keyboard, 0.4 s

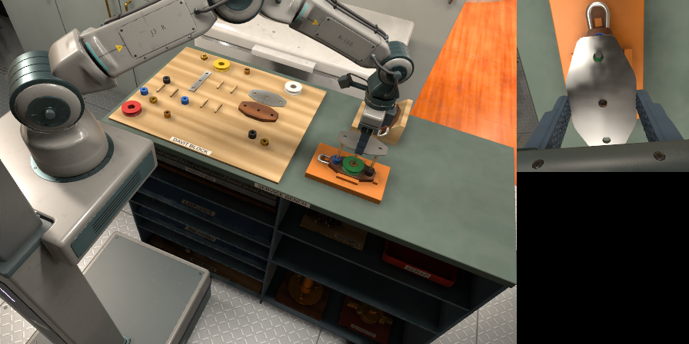R 312 646 674, 0 100 0, 40 0 91, 64. Base. Camera 1585, 6 76 65, 100 -7 0

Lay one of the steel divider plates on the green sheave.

> f6 x10
